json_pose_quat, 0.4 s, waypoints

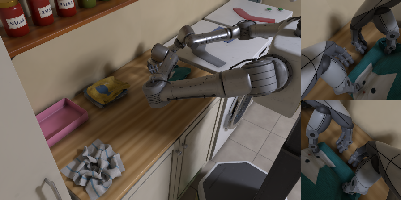R 703 -63 21, -15 12 -98, 90 43 -8, 55, tips 13 15 134, 24 86 135, 6 86 135, -11 88 132. L 701 26 21, -14 -14 -98, -94 33 8, 55, tips 13 -15 134, 25 -86 135, 6 -86 135, -12 -87 132. Base. Camera -101 976 915, 50 -55 -67, -74 -67 0
{"right": {"position": [0.703, -0.063, 0.021], "rotation": [0.094, -0.536, -0.839, -0.010], "gripper": 0.055, "thumb": [0.013, 0.015, 0.134], "index": [0.024, 0.086, 0.135], "middle": [0.006, 0.086, 0.135], "ring": [-0.011, 0.088, 0.132]}, "left": {"position": [0.701, 0.026, 0.021], "rotation": [0.096, 0.580, -0.809, 0.017], "gripper": 0.055, "thumb": [0.013, -0.015, 0.134], "index": [0.025, -0.086, 0.135], "middle": [0.006, -0.086, 0.135], "ring": [-0.012, -0.087, 0.132]}, "base": [0.000, 0.000, 0.000]}

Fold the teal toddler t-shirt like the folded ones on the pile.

{"right": {"position": [0.700, -0.065, 0.017], "rotation": [0.094, -0.535, -0.839, -0.014], "gripper": 0.031, "thumb": [0.014, 0.036, 0.131], "index": [0.024, 0.075, 0.134], "middle": [0.007, 0.079, 0.134], "ring": [-0.011, 0.080, 0.132]}, "left": {"position": [0.699, 0.027, 0.018], "rotation": [0.096, 0.584, -0.806, 0.017], "gripper": 0.030, "thumb": [0.015, -0.037, 0.130], "index": [0.024, -0.075, 0.134], "middle": [0.006, -0.080, 0.134], "ring": [-0.012, -0.081, 0.132]}}
